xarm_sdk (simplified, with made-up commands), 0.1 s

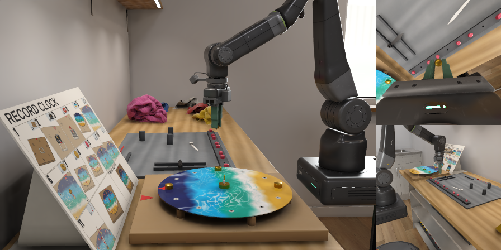R 485 -4 122, 0 0 -100, -50 -87 0, 17. Base. Camera 607 1142 344, -2 -98 -19, -100 3 0
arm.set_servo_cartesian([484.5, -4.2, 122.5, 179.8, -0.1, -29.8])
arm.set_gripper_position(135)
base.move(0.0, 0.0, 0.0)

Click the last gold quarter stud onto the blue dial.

arm.set_servo_cartesian([487.2, 57.1, 122.0, 180.3, 0.2, -29.8])
arm.set_gripper_position(59)
base.move(0.1, -0.1, 0.0)
